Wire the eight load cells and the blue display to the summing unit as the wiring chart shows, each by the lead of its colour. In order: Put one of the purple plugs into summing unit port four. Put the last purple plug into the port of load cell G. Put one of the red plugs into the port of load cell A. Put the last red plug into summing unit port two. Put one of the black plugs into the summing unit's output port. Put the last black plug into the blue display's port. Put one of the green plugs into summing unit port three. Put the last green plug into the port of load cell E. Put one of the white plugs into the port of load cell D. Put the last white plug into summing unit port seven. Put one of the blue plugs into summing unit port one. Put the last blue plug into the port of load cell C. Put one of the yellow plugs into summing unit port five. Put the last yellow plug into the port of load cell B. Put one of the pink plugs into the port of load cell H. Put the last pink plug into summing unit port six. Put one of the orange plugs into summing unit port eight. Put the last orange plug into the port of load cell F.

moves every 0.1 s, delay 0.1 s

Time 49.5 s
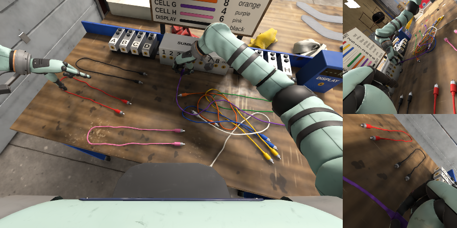C563 R510619358500600500403500524003t515527590i515547592m505538553e580582299 L419598329528596508409530472060t513511603i513413604m505463563e370572251 E500557

hold
hold
hold
R504502510497498501500
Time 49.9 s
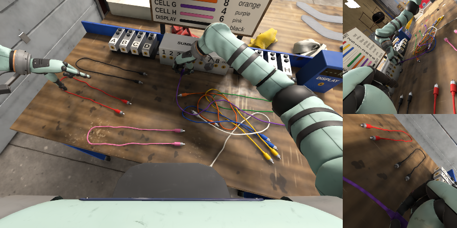C563 R510619358500600500403500524003t515527590i515547592m505538553e580582299 L419598329528596508409530472060t513511603i513413604m505463563e370572251 E500557

R506505521494495501500
R506506524494495501500
R506505523495496501500
R506502518497498501500
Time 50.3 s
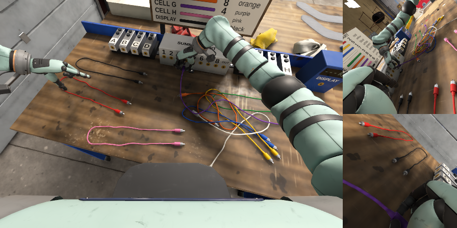C563 R512621366499600492402500518003t515527590i515547592m505538553e571578303 L419598329528596508409529472060t513511603i513413604m505463563e370572251 E500557

R505499512
R504498509
R504498508
R504497510
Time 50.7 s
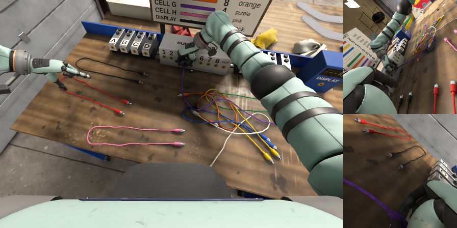C563 R513622372498599490401500517003t515527590i515547592m505538553e562572307 L419598329528596509409529472060t513511603i513413604m505463563e370572251 E500557

R504497511
R504498507
hold
Rt501520487i505482485
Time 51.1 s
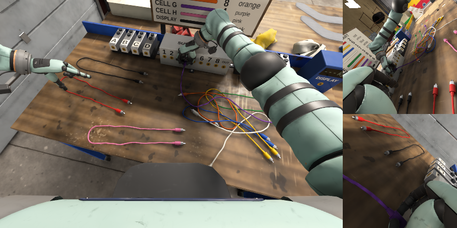C563 R514622376498599490401500517003t517527590i515547592m505538553e553565310 L419598329528595509409530472060t513511603i513413604m505463563e371572252 E500557

hold
hold
hold
hold
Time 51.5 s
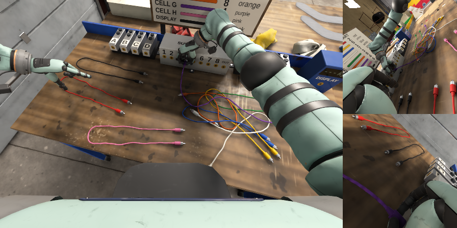C563 R514622376498600490401500517003t518527590i515547592m505538553e553565310 L419598329528596509409530472060t513511603i513413604m505463563e371572252 E500557

hold
hold
hold
R502497498
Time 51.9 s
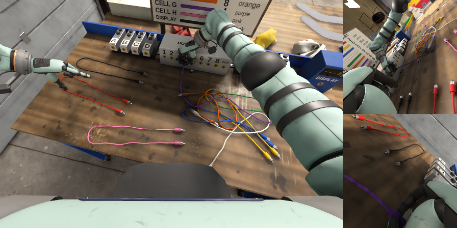C563 R514622376498600491401500517002t519527590i515547592m505538553e553565310 L419598329528596509409530472060t513511603i513413604m505463563e371572252 E500557

R501497492
R500498487
R498498484
R496496481
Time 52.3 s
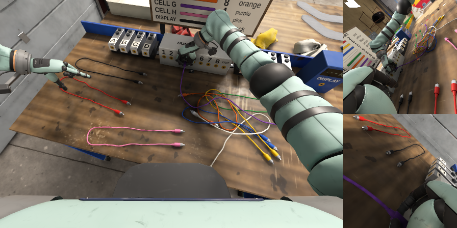C563 R514622372499600490402500517002t516528590i515547592m505538553e561571306 L419598328528596508409529472060t513511603i513413604m505463563e370572250 E500557

R496495479502501500500
R496494477504502499500
R496493474505504499500
R497492475505504500500
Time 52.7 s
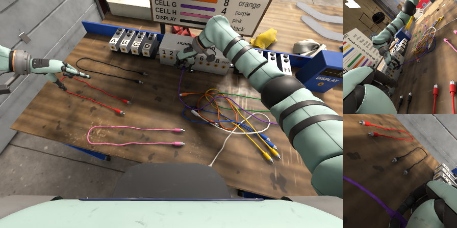C563 R512620364500600495402501520002t517528590i515547592m505538553e571579303 L419598329528596509409530472060t513511603i513413604m505463563e370572251 E500557

R497493478504503500500
R498495487
R499497495
R500498498500500500500
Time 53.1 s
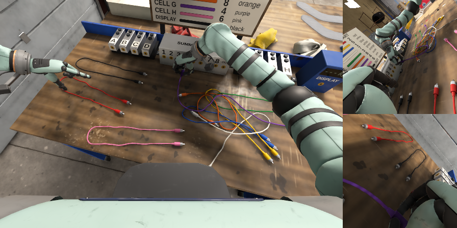C563 R510618357500600500403500524002t517528590i515547592m505538553e580583299 L419598329528596508409530472060t513511603i513413604m505463563e370572251 E500557

hold
hold
hold
hold
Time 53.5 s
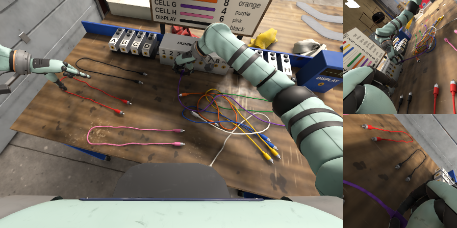C563 R510618357500600500403500524002t517528590i515547592m505538553e580583298 L419598329528596508409530472060t513511603i513413604m505463563e370572251 E500557

R502498499
hold
hold
hold
hold
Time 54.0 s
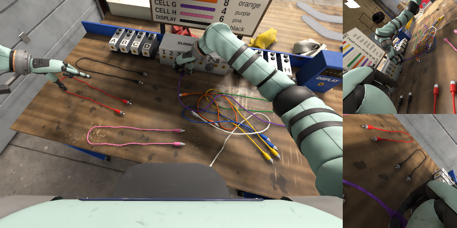C563 R510618357500600500403500524002t517528590i515547592m505538553e580583298 L419598329528596508409530472060t513511603i513413604m505463563e370572251 E500557

R503502508497498501500
R505505519494496501500
R506506524493496501500
R506506524494496502500
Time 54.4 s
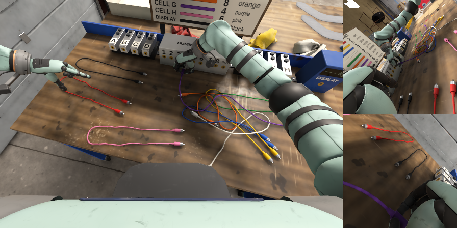C563 R511620361499600495402500521002t517528590i515547592m505538553e575581301 L419598329528596509409529472060t513511603i513413604m505463563e370572251 E500557

R505504520496497501500
R504500514
R503498506t502519488i505481486
R502498500501500500500
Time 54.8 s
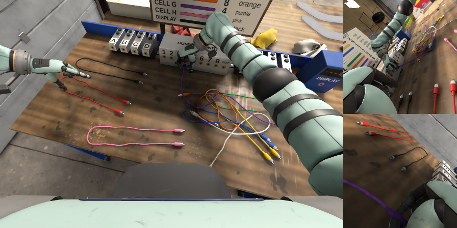C563 R513622370498599488401500516002t517528590i515547592m505538553e563573306 L419598329528596508409529472060t513511603i513413604m505463563e370572250 E500557

hold
hold
hold
hold
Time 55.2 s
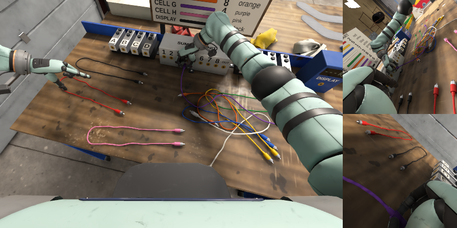C563 R513622371498599488401500516002t518528590i515547592m505538553e562573306 L419598329528596508409529472060t513511603i513413604m505463563e370572251 E500557

hold
hold
hold
hold
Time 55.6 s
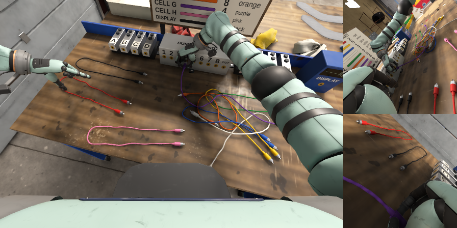C563 R513622370498599489401500516002t518527590i515547592m505538553e563573306 L419598329528596508409530472060t513511603i513413604m505463563e370572251 E500557

hold
hold
R502497502
R503496505
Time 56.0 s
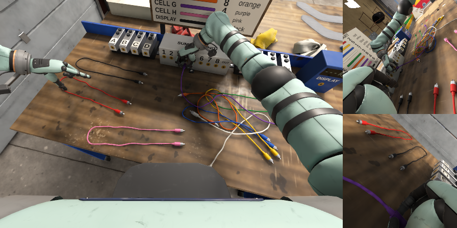C563 R513622371498599489401500516002t518527590i515547592m505538553e563573306 L419598329528596508409530472060t513511603i513413604m505463563e370572251 E500557

R503497506
R503498506
R504499506
R506499506e471475505
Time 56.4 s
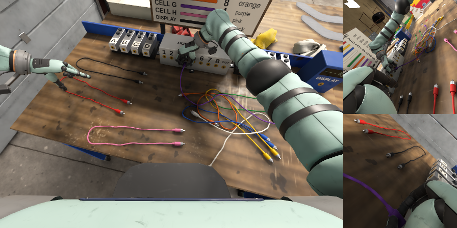C563 R514622374498599488401500516002t521528590i515547592m505538553e557569309 L419598329528596509409530472060t513511603i513413604m505463563e370572251 E500557

Re479481503
hold
hold
hold
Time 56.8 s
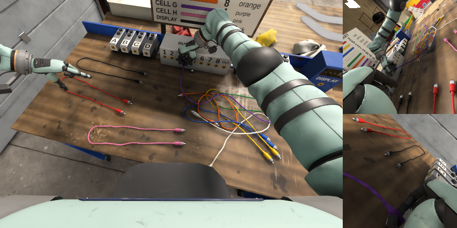C563 R514622375498599489401500516002t522528590i515547592m505538553e550562310 L420598329528596508409530472060t513511603i513413604m505463563e371573252 E500557

hold
hold
hold
hold
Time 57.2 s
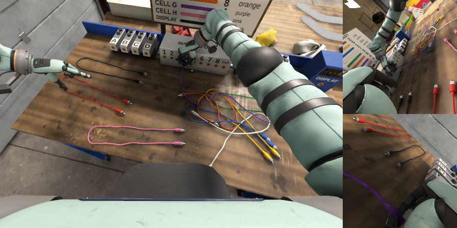C563 R514622375498599489401500516002t522528590i515547592m505538553e549562310 L420598329528596509409530472060t513511603i513413604m505463563e371572252 E500557

hold
hold
hold
hold
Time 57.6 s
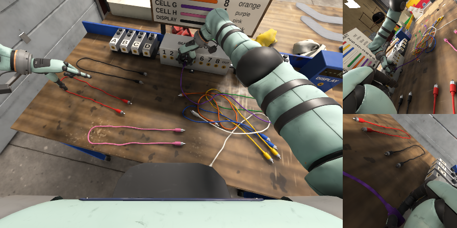C563 R514622375498599489401500516002t522528590i515547592m505538553e549562310 L420598329528596509409530472060t513511603i513413604m505463563e371572252 E500557

R505499499e517514498
R506500495t496518488i505481485e529524496
R508500499e510507499
R508499502e484485503
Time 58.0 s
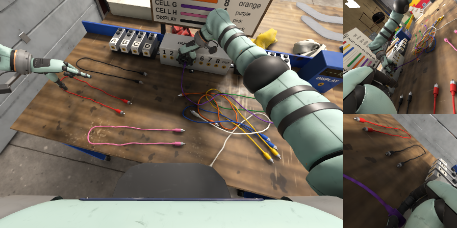C563 R515622374498599489401500516002t520528590i515548592m505538553e556568309 L420598329528596508409530472060t513511603i513413604m505463563e371572251 E500557

hold
hold
hold
hold
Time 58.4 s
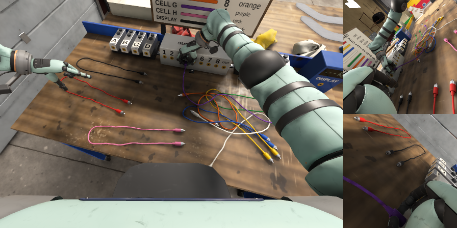C563 R516622375498599489401500516002t519529590i515548592m505538553e552564310 L420598329528595509409530472060t513511603i513413604m505463563e371573252 E500557

hold
R503499498e506505499
R503499496e514513498
R502499494e516515497
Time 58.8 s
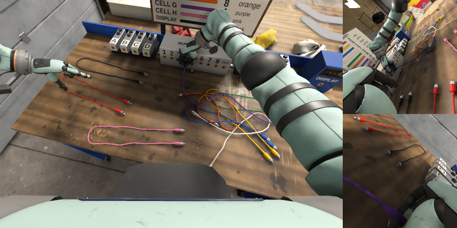C563 R515623375498599489401500516002t518528590i515548592m505538553e553565309 L420598329528596508409530472060t513511603i513413604m505463563e371573252 E500557

R502499492e514514497
Re508508498
hold
hold
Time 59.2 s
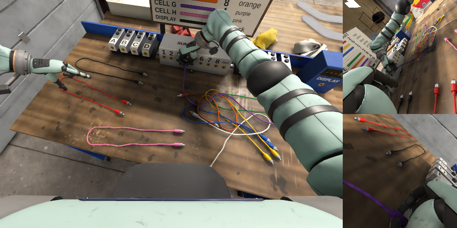C563 R515622373498599489401500516002t516528590i515548592m505538553e558570307 L419598328528596508409529472060t513511603i513413604m505463563e370572250 E500557

hold
Rt502514492i504484489
Rt500505498i501494497
Rt500499500i500501500
Rt500499500
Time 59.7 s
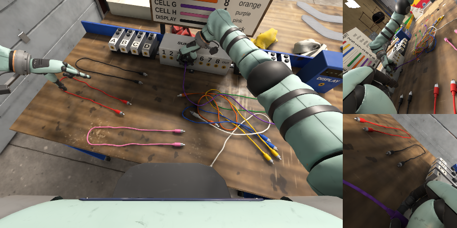C563 R515622373498599488401500517002t515528590i515548592m505538553e559570307 L419598328528596508409529472060t513511603i513413604m505463563e370572250 E500557

Rt501498500i500501500
Rt501497500i500501500
Rt500494500i499506499m500500501
Rt499496500m500499505
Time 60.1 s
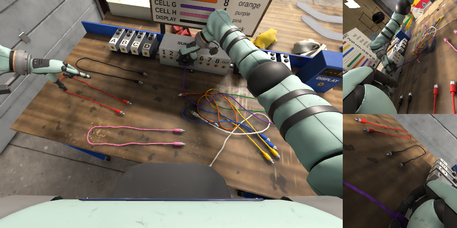C563 R515622373498599489401500516006t516526590i515551593m505538553e559571307 L419598329528596508409530472060t513511603i513413604m505463563e370572251 E500557

Rt499499500i499505498
Ri500501499m500500505
R500496497m500500505
R499487493t500501500i500499500m500500505
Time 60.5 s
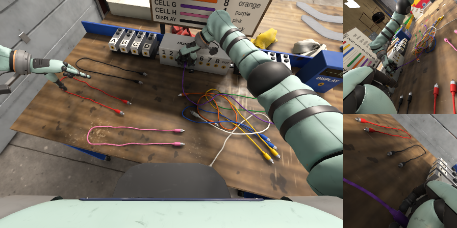C563 R515623373498599489401500516011t515523590i514556591m505537557e559571307 L419598329528596508409530472060t513511603i513413604m505463563e370572251 E500557

R499477488501500500500t500498500i500502500
R499473478505500499500
R499474467509500499500m500500501
R513478464508501502500
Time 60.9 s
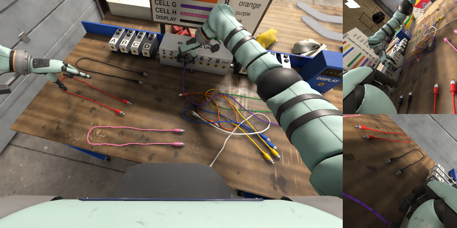C563 R514615368499600492401501517012t515522590i514557591m505537562e569575305 L419598329528596508409530472060t513511603i513413604m505463563e370572250 E500557

R531483466504502504500
R543487471502502506500
R549490474501502507500
R550491476500502506500
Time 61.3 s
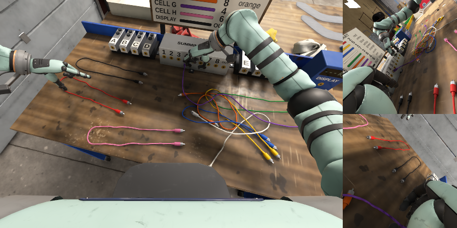C563 R524607354495600502402494519013t515521590i514558591m505537562e591582294 L419598329528596508409530472060t513511603i513413604m505463563e370572251 E500557

R550490477500503506500
R550490477500503507500
R550490476500502506500
R551490476501502506500e529498462
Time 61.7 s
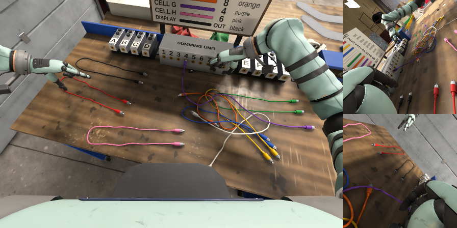C563 R545603344485599505404485523013t515521590i514558591m505537562e609583278 L419598329528596508409530472060t513511603i513413604m505463563e370572251 E500557

R550490477501503506500e525498461
R549491477501503506500e522495463
R548491478501502506500e519494464
R539493482501502505500
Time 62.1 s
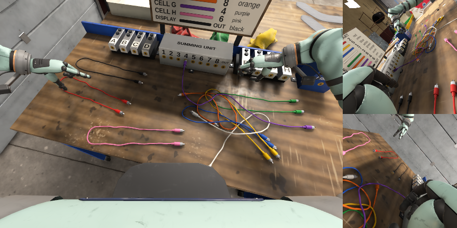C563 R566599334477597508407476527013t515521590i514558591m505537562e621581261 L419598329528596508409530472060t513511603i513413604m505463563e370572251 E500557

R528494487500501503500
R516496492
R506498497
R501499499500500500500
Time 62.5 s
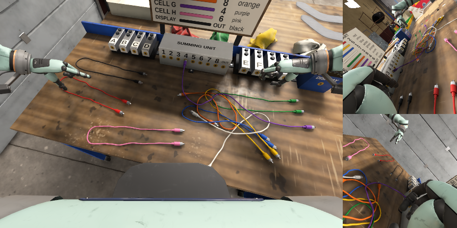C563 R579597329472596509409471528013t515521590i514558591m505537562e625579252 L419597329528596508409529472060t513511603i513413604m505463563e370572251 E500557

hold
R501498499500501500500
R508501495500506499500
R517504489499512498500
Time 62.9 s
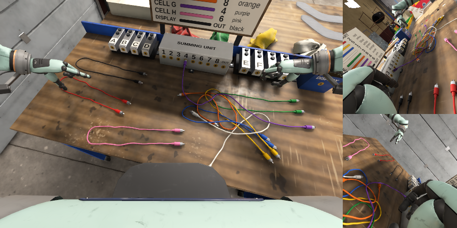C563 R579597329472596509409471529013t515521590i514558591m505537562e626579251 L419598329528596508409529472060t513511603i513413604m505463563e370572251 E500557

R527507482498519496500
R535510478497525495500
R539512476496528495500
R539513476496529495500e500497454
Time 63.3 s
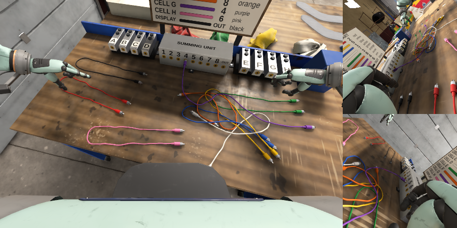C563 R591601322480597513419476553013t515521590i514558591m505537562e629577236 L419597329528596508409529472060t513511603i513413604m505463563e370572251 E500557

R539512476495529495500e497498458
R540512476494528496500
R540513476494528496500
R540513477494529496500
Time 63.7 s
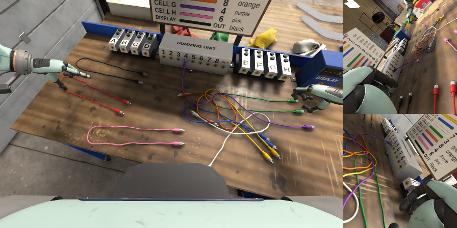C563 R608607312492599512448486584013t515521590i514558591m505537562e628576217 L419598329528596508409529472060t513511603i513413604m505463563e370573252 E500557

R539512477494529497500
R538512478494528498500
R532510482494522499500e496499487
R523507487496516500500
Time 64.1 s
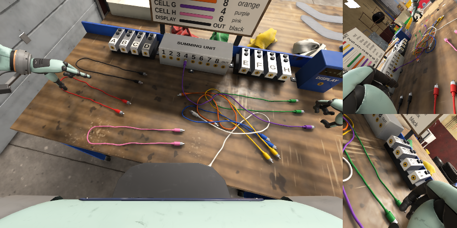C563 R626613302499600504488496599013t515521590i514558591m505537562e626573205 L419598329528596508409529472060t513511603i513413604m505463563e370573252 E500557

R513503492498509500500
R504500497499504499500
R500499499
hold
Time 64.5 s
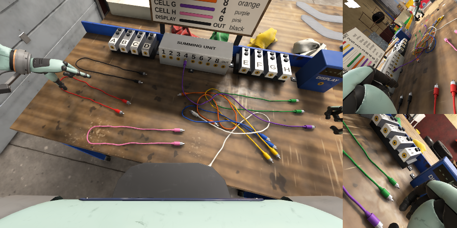C563 R632615298500600501504500600013t515521590i514558591m505537562e625573202 L419597329528596508409529472060t513511603i513413604m505463563e370572252 E500557

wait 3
R499499499
hold
hold
R497508503
R495518506500501500500
